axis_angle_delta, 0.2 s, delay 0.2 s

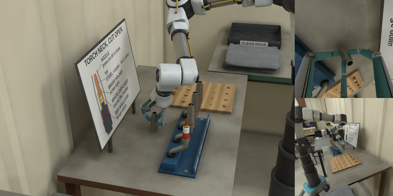R 512 -217 53, 4 -47 -88, 9 -88 47, 23, tips 0 -15 198, 17 10 198, -16 9 198. Base. Camera 831 1052 869, -20 -86 -48, -97 24 -2

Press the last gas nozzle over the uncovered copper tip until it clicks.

position: 0.0 0.0 -1.0; gripper: 0.8; thumb: 0.0 0.3 -0.1; index: -2.3 -0.5 -0.8; middle: 2.3 -0.5 -0.8
base: 0.0 0.0 0.0
